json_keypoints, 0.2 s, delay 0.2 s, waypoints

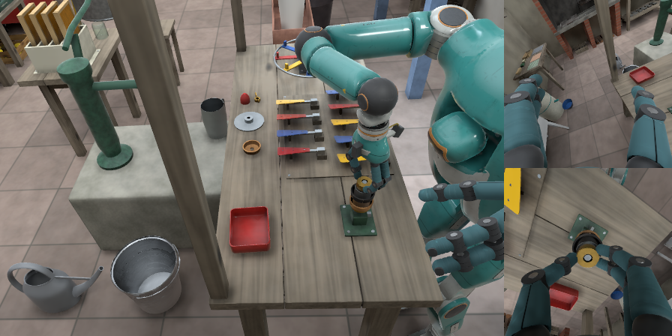R 353 -17 975, -2 0 -100, -26 97 1, 25, tips 0 -23 145, 12 19 146, -12 18 146. L 461 300 1269, 84 -33 -42, -50 -77 -39, 126, tips 0 75 145, 12 -74 147, -12 -74 147. Camera 715 518 1657, -13 -69 -71, -96 27 -9
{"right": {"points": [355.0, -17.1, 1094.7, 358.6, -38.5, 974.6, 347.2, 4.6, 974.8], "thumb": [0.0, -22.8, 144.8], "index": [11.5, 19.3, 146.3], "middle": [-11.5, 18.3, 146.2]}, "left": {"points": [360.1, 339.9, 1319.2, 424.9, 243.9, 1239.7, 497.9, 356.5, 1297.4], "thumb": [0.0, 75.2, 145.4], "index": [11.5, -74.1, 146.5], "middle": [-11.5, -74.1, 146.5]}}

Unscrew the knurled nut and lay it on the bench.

{"right": {"points": [355.0, -16.2, 1095.7, 363.1, -27.3, 975.5, 342.9, -4.7, 975.9], "thumb": [0.0, -11.9, 140.9], "index": [11.5, 10.6, 143.3], "middle": [-11.5, 10.9, 144.0]}, "left": {"points": [360.5, 340.5, 1318.7, 424.9, 244.2, 1239.2, 498.3, 356.7, 1296.8]}}
